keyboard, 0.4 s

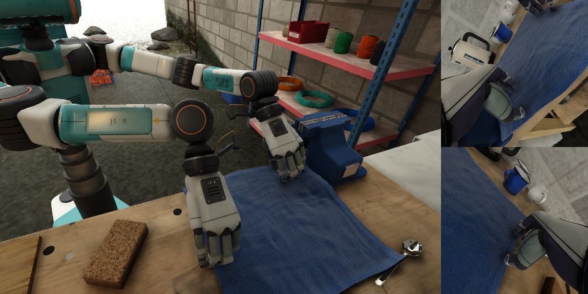R 3 384 239, -7 99 -9, 43 -5 -90, 42, tips 15 19 122, 21 76 123, 4 76 122, -12 77 120, -28 78 107. L 157 384 438, 25 97 -1, -25 7 97, 42, tips 15 -19 122, 21 -76 123, 4 -76 123, -12 -77 120, -28 -78 107. Camera 566, 1 58 82, 100 -2 0

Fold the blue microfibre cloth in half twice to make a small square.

R> d3 f7 w4 L> d2 f7 w4
